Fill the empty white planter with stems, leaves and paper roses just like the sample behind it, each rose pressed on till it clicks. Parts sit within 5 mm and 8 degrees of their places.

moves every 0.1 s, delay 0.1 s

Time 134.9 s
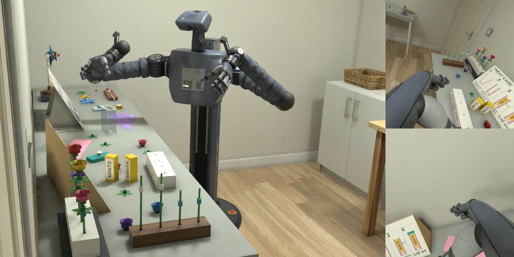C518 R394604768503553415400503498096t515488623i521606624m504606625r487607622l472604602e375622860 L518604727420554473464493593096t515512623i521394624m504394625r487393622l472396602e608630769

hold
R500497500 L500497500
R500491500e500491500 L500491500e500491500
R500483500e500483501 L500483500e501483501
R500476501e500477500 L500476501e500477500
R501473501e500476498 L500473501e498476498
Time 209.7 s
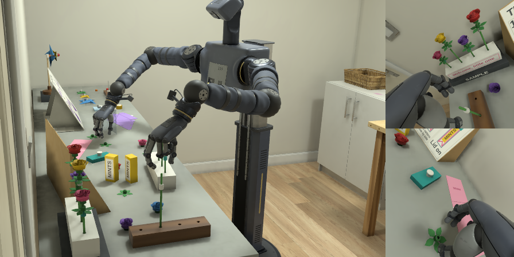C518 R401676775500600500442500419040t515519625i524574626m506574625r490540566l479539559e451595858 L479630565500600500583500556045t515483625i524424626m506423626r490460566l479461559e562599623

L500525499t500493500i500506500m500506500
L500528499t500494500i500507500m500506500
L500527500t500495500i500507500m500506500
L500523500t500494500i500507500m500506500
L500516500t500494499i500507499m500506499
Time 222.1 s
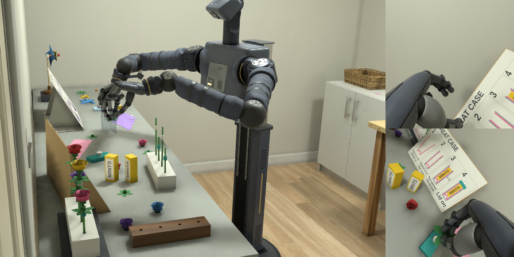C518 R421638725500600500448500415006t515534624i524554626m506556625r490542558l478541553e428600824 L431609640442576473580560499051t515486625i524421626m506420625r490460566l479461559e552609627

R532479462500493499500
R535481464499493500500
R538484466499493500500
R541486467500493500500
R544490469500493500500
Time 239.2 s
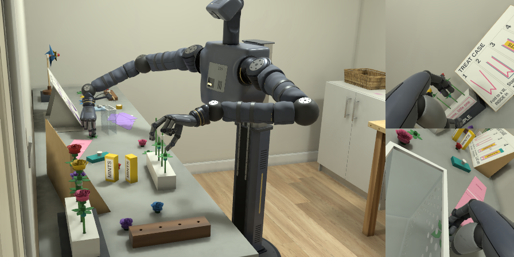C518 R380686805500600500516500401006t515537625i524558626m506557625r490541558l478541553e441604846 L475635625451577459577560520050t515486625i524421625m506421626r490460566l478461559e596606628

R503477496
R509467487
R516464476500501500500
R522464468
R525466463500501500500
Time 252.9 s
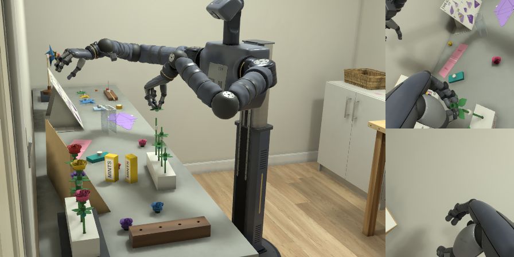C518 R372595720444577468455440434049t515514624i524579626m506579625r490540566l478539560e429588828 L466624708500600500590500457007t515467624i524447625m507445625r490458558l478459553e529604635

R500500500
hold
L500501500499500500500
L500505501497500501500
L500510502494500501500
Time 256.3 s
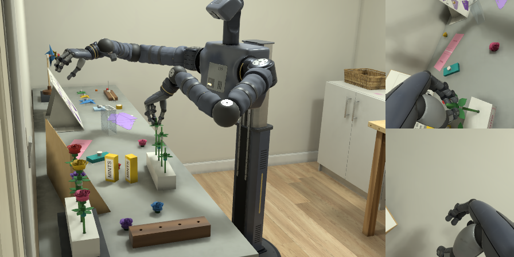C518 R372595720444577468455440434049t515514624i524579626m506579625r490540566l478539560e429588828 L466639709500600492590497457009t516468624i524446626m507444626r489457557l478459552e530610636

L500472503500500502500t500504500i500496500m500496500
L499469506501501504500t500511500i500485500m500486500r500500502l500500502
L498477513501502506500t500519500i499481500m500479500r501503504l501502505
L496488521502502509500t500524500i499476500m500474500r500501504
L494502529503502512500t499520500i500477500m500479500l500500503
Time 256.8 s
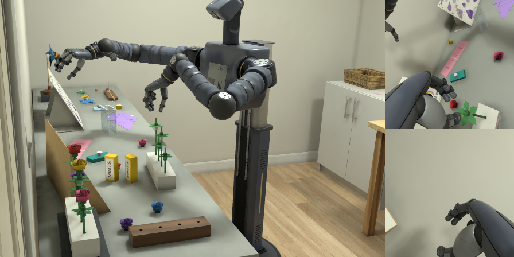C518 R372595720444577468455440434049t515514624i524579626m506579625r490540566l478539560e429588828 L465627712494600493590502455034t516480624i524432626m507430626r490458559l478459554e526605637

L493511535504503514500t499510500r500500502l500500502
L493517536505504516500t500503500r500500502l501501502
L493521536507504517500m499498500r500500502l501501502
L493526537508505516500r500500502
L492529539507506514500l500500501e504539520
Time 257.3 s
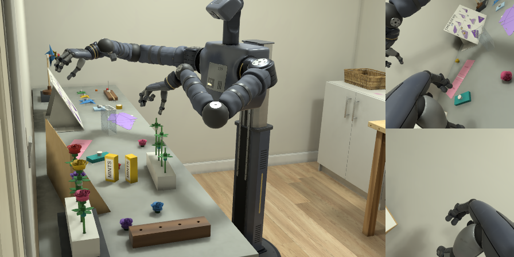C518 R372595720444577468455440434049t515514624i524579626m506579625r490540566l478539560e429588828 L459634732465594503581532451074t515498625i524409626m506409626r490459564l479461559e523622647

L490531540504507506500e494527524
L488532541501507496500r500501501e483515528
L487532539498506489500e475504532
L488531536496505485500e472495533
L489529533494505484500
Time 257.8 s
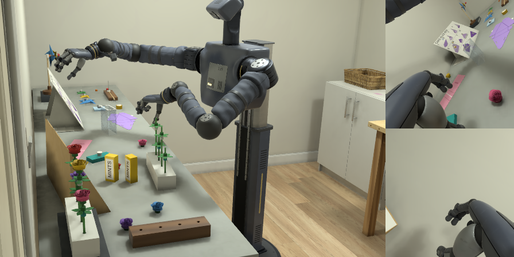C518 R372595720444577468455440434049t515514624i524579626m506579625r490540566l478539560e429588828 L452651753468594510576532443074t515498625i524409626m506409626r490460566l478461560e513629662

L489529532494505483500
L489532533493504484500
L489534532494503486500
L492530525496502491500
L496523516498502495500
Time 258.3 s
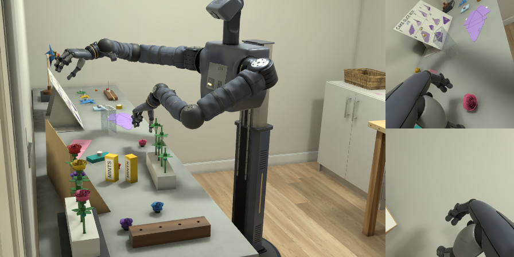C518 R372595720444577468455440434049t515514624i524579626m506579625r490540566l478539560e429588828 L446668770498600501577503436074t515498625i524409626m506409626r490460566l478461560e501627682

L499513507
hold
hold
hold
L499508500t500497500i500502500m500504500
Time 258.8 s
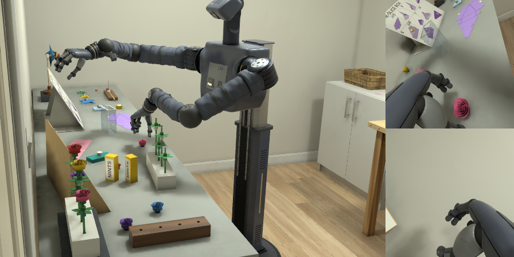C518 R372595720444577468455440434049t515514624i524579626m506579625r490540566l478539560e429588828 L446673772500600500576500435074t515498625i524409626m506409626r490460566l478461560e501628685

L498516501t500496500i500503500m500505500
L499520501t500496500
L499519500t500496500i500503500m500505500
L500514499t500496500i500503500m500505500
L500509500i500503500m500505500e504508502
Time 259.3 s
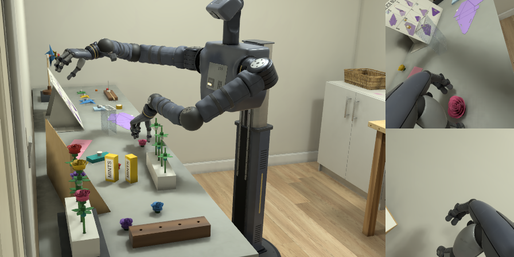C518 R372595720444577468455440434049t515514624i524579626m506579625r490540566l478539560e429588828 L445681773500600500576500435064t515493625i524412626m506415626r490460566l478461560e502632686

L500504500t500496500i500503500m500505500e503506502
Lt500496500i500504500m500506500
Lt500496500m500506500
Lt500496500i500504500m500506500
Lt500496500i500504500m500506500
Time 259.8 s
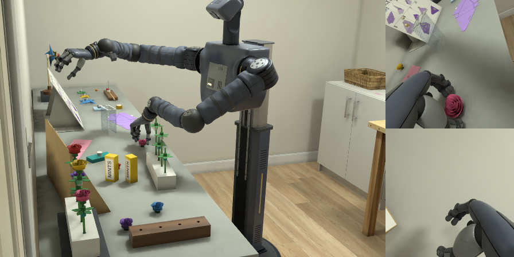C518 R372595720444577468455440434049t515514624i524579626m506579625r490540566l478539560e429588828 L445683773500600500576500435052t515487625i524418626m506424626r490460566l478461560e503633687

Lt500496500i500505500m500506500
Lt500496500i500506500m500506500
Lt500501500i500506500m500501500
Li500506500
Li500507500
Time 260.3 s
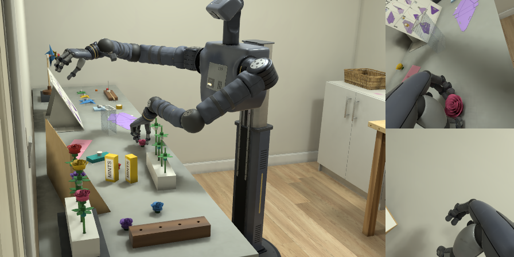C518 R372595720444577468455440434049t515514624i524579626m506579625r490540566l478539560e429588828 L445683773500600500576500435044t516486625i524426626m506429626r490460566l478461560e503633687

Li500507499
Lt500498499i500502499m500502499
L500498500t500495499m500503499r500500499l501500499
L500488498500499500500
L499477495500498500500r500500498l500499498
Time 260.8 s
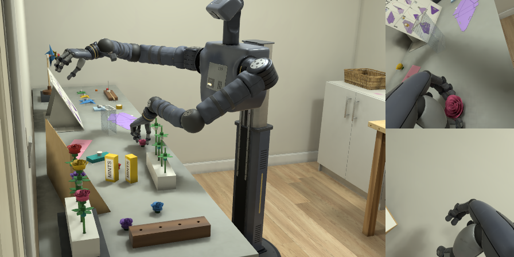C518 R372595720444577468455440434049t515514624i524579626m506579625r490540566l478539560e429588828 L445682773500600500576500435041t515486624i524429625m506430625r490460565l479461559e503632686

L495467486500497500500t500497500i500502500
L491462475500496500500
L490461466500494500500e494473472
L490463460500493500500e495464465
L491465456500493500500e497458463
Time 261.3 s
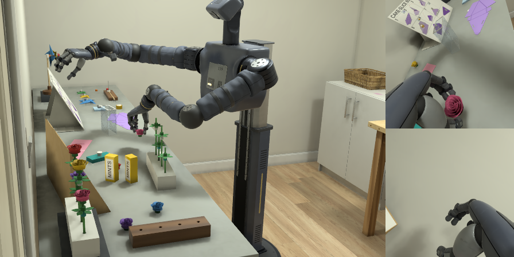C518 R372595720444577468455440434049t515514624i524579626m506579625r490540566l478539560e429588828 L442664761500600500581501441040t515485624i524430625m506430625r490460564l478460557e501621674

L493466455500492499500e503465464
L496468454500491499500e509476467
L498470453500490500500e514483467
L500471452500490500500
L502472451499490500500
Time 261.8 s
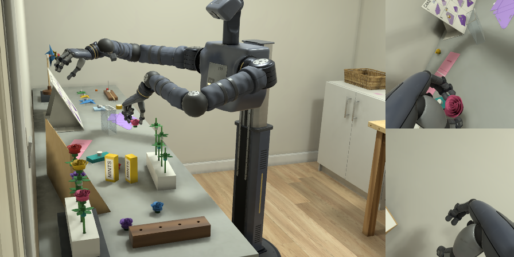C518 R372595720444577468455440434049t515514624i524579626m506579625r490540566l478539560e429588828 L440646736500600501590501455040t515485624i524430625m506431625r490460564l478460557e507607655

L504473450499490500500
L507474450500490499500e523492472
L510476450500490499500
L512478450500490500500
L515479450500490500500
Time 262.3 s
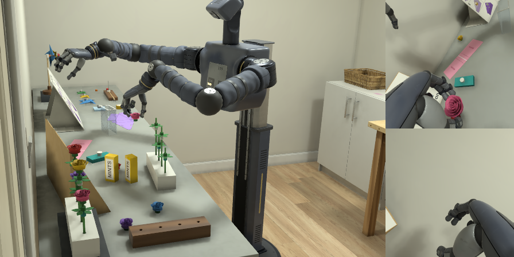C518 R372595720444577468455440434049t515514624i524579626m506579625r490540566l478539560e429588828 L445632709500600500596500473040t515485624i524430625m506431625r490460564l478460557e521602640

L518480450499489499500
L521483451499490499500
L523486451500491500500
L526490452500491500500
L529494453500491499500e546494480
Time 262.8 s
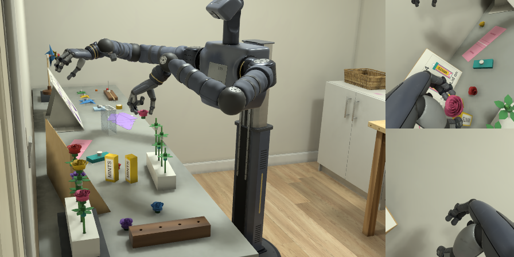C518 R372595720444577468455440434049t515514624i524579626m506579625r490540566l478539560e429588828 L457623683499600500600501491039t515485624i524430625m506431625r490460564l478460557e542599628

L532501455500492499500
L533508459500493500500
L528517468500494500500
L522523477500496500500t501497500i499502500m500502499
L514526486499497499500
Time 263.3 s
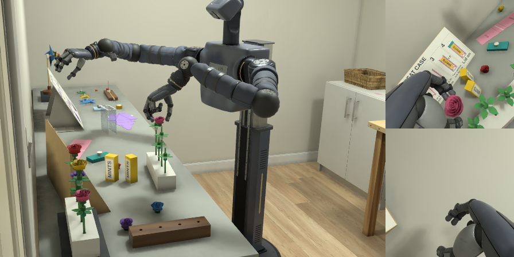C518 R372594720444577468455440434049t515514624i524579626m506579625r490540566l478539560e429588828 L474627662499600501600501505039t515485624i524430625m506431625r490460564l478460557e567600623

L507524493499498499500
L502515499500499500500
L500505500t500497500
L500500500
hold
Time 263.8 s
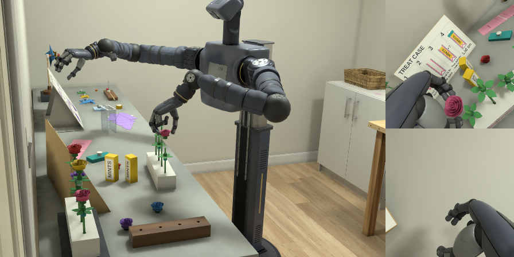C518 R372595720444577468455440434049t515514624i524579626m506579625r490540566l478539560e429588828 L477635660500600500600500507038t516484624i523431626m506431625r490460564l478460557e571603624

L500501500
L500507500
L500513500
L500516500
L500515501
L500512500
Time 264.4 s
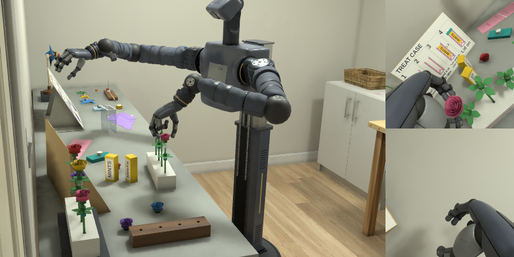C518 R372595720444577468455440434049t515514624i524579626m506579625r490540566l478539560e429588828 L476640660500600500600500507038t516484624i523431626m506431625r490460564l478460557e571604624

L500508500
L500506500
L501505500
L501504500
L500503501t499496499m500501500
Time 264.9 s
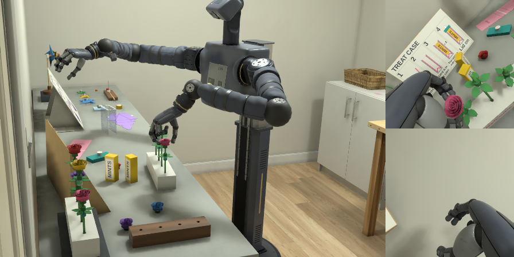C518 R372595720444577468455440434049t515514624i524579626m506579625r490540566l478539560e429588828 L477645660500600500600500507040t516485625i523430626m506431625r490460564l478460557e572607624

L500502501
hold
hold
hold
hold
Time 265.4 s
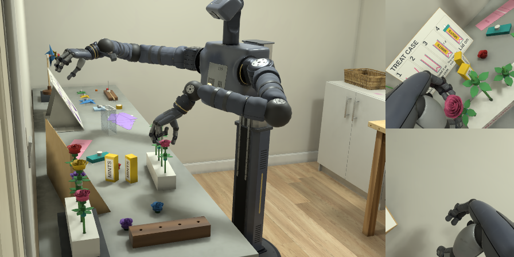C518 R372595720444577468455440434049t515514624i524579626m506579625r490540566l478539560e429588828 L477646660500600500600500507041t515486624i523430626m506431625r490460564l478460557e572607624

L500501500
L500502500
L500503500
L500502500
hold
hold
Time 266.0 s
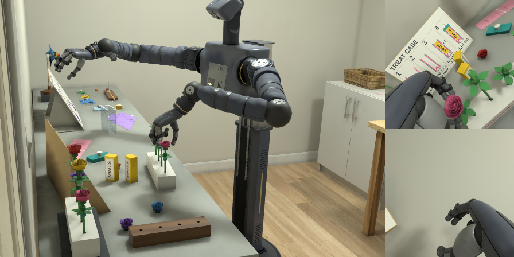C518 R372595720444577468455440434049t515514624i524579626m506579625r490540566l478539560e429588828 L477647660500600500600500507041t515486624i523430626m506431625r490460564l478460557e572607625

Lt500498500i500501500m500501500
Lt499500500i500501500m500501500
L500499500t500502500i500498500m500498500
L500498500t500503500i500497500m500497500
L500496500t500504500i500496500m500495500
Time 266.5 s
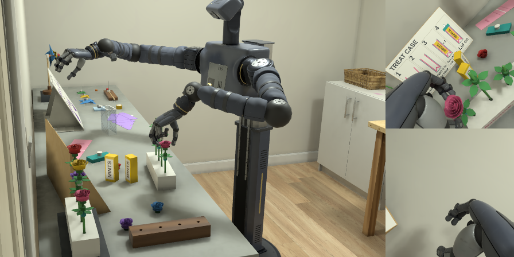C518 R372595720444577468455440434049t515514624i524579626m506579625r490540566l478539560e429588828 L476646660500600500600500507043t515487624i524429626m506429625r490460564l478460557e572607624

L500494500t500506500i500489500m500489500r500500501l500500501
L500491500t500502500e498493499
L501488500t500498500r500500502
L501489500l501500501
L500492500
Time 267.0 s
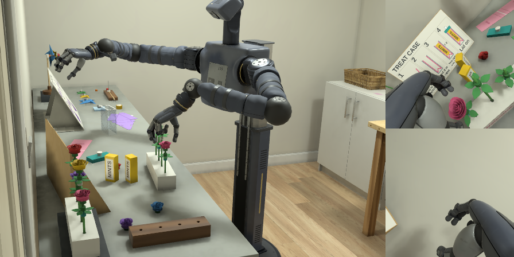C518 R372595720444577468455440434049t515514624i524579626m506579625r490540566l478539560e429588828 L477642660500600500600500507058t515490624i524418626m506418625r490460565l478460558e572604624

hold
Ll500501501
hold
hold
L496500499t500498501m500501500
L492500498t501488499i500505499m500505499r500500499l500500499
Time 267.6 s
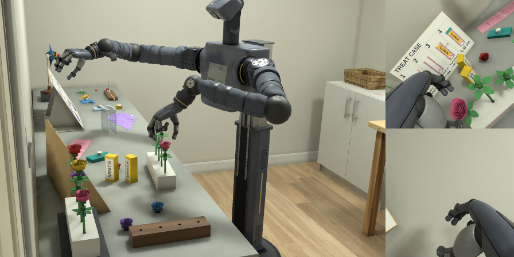C518 R372595720444577468455440434049t515514624i524579626m506579625r490540566l478539560e429588828 L476641660500600500600500507056t515489624i524418626m506418625r490460566l479461560e571604624

L487501497t500497500i500503500m501503500r500500501l501500500
L485501497t501491499i500505499m500505499r500500499l500500499
L486502498t500504500i500501500m500500501r500500501l501500500
L490502498
L495504498i500499500
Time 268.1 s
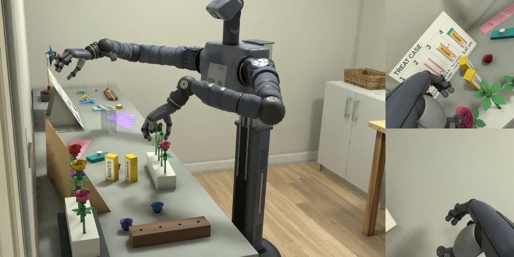C518 R372595720444577468455440434049t515514624i524579626m506579625r490540566l478539560e429588828 L470641658500600500600500507045t515482624i524422625m506422625r490460566l479461559e565606624

L499505499
L500506500
L500506500
L501507500t500500501
L501508500
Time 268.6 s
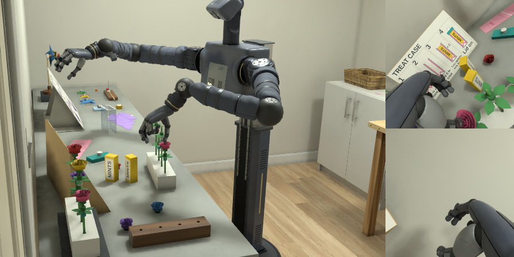C518 R372594720444576468455439434049t515514624i524579626m506579625r490540566l478539560e429588828 L469643658500600500600500507049t515486624i524422625m506421626r490460566l479461559e565606625

Lt500499501
hold
hold
L500505499
L500503499
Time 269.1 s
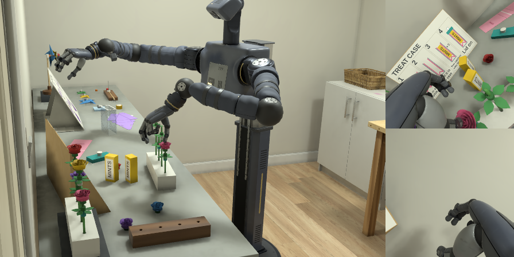C518 R372595720444576468455439434049t515514624i524579626m506579625r490540566l478539560e429588828 L469643658500600500600500507049t515486624i524421625m506421626r490460566l479461559e565606625

L500500499
L501497500
L501496500
L500495500
L500496500
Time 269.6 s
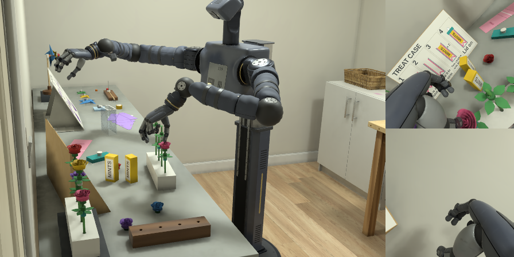C518 R372595720444577468455440434049t515514624i524579626m506579625r490540566l478539560e429588828 L469642658500600500600500507049t515485625i524421625m506421626r490460566l479461559e565606624

hold
hold
hold
R506508497500500499500t500492500i500508500m500508500 L500490498499499501500t500508499i500492500m500492499
R513517493501500497500t500488500i500512500m500512500 L499481495498497503500t500513499i500487500m500487499
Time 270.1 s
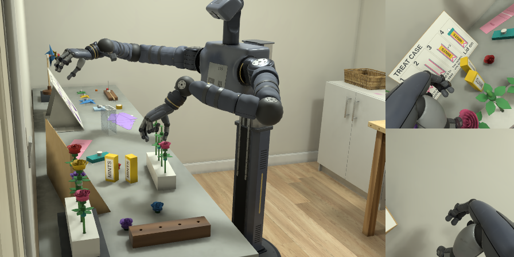C518 R372595720444577468455440434050t515514624i524579626m506579625r490540566l478539560e429588828 L469641658500600500600500507049t515485625i524421625m506421626r490460566l479461559e565605624

R520528488502501495500e497504494 L497480485498496506500m500489500
R525535486503501494500 L495486475497495508500
R528538484504501492500m500502500 L494496465495493511500t500502500
R528539483505502491500 L493504460493491513500e521503500
R527539483505502490500 L492510460493490514500e520505501
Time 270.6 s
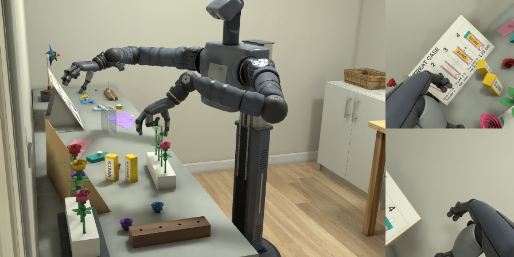C518 R385612714453584473447449432073t515502624i524591626m506591625r490540566l478539560e427592823 L466634645486599492597515517074t515498624i524409625m506409626r490460566l479461559e572604624

R527539484505501489500 L492513461493489515500
R527540484506502488500 L492516461493489514500
R527539484506502488500 L491518460494488513500
R527539484505502488500 L490522456497487510500
R526540484505502488500e496509476 L489524454500486506500
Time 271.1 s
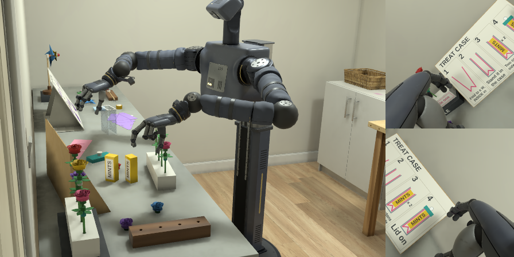C518 R401634706470594484437468430074t515502624i524591626m506591625r490540566l478539560e425599811 L462642623466591475585541533074t515498624i524409625m506409626r490460566l479461559e578611626

R526540484506501488500 L488524455504486500500
R526540484505501489500 L487523457508486494500
R526541485505501490500 L488521460511487491500
R525541486505502490500 L489521463512489490500
R524541486504502491500 L489521464511490489500
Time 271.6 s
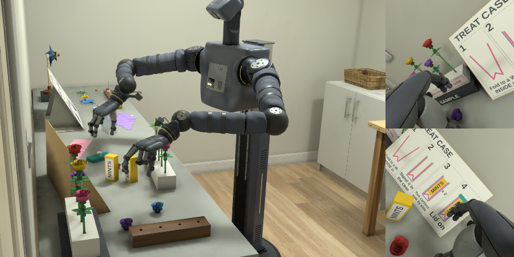C518 R414654699488599494431487429074t515502624i524591626m506591625r490540566l479539560e425605800 L457653601476595478577532555074t515498624i524409625m506409626r490460566l479461559e569615627

R523539487503501493500e504517479 L489522463511490489500e460495505
R516531491502500495500 L489524464510490490500
R510522494501500497500 L490525464509491491500
R505513497 L492525470506493493500
R502505499 L494521478503495496500
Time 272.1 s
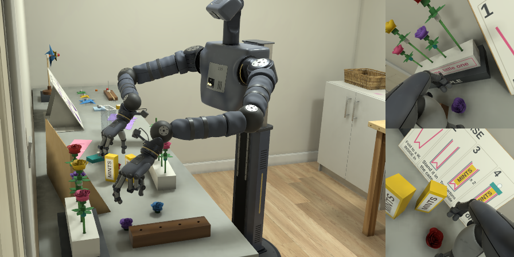C518 R425673694500600500429500430074t515502624i524591626m506591625r490540566l479539560e427614790 L453668580498600498568503573074t515498624i524409625m506409626r490460566l479461559e543613631

L497515487501497498500
L500507494
hold
L501500500
R500500500t500502500m500499500
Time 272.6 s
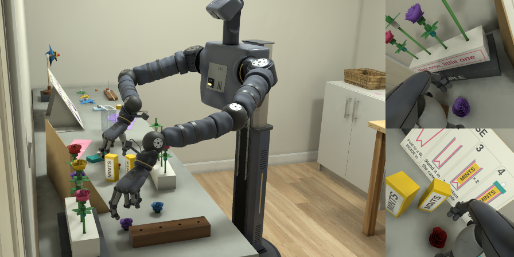C518 R426673694500600500429499430074t515502624i524591626m506591625r490540566l479539560e427614790 L452673576500600500565500576074t515498624i524409625m506409626r490460566l479461559e537614634

R500505500t500506500i500496500m500495500
R500513501
R500519501t500506500i500496500m500495500
R500520501t500505500i500496500m500495500
R500516500t500505500i500496500m500495500
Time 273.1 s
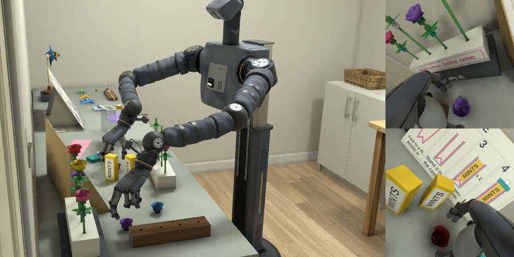C518 R426679694500600500429500430062t515509624i524587626m506586626r490540566l478539560e429617790 L452673576500600500565500576074t515498624i524409625m506409626r490460566l479461559e537614634

R500511500t500505500i500496500m500495500
R500506500t500504500i500496500m500495500
Rt500504500i500495500m500495500
Rt500504500i500495500m500495500
Ri500495500m500495500
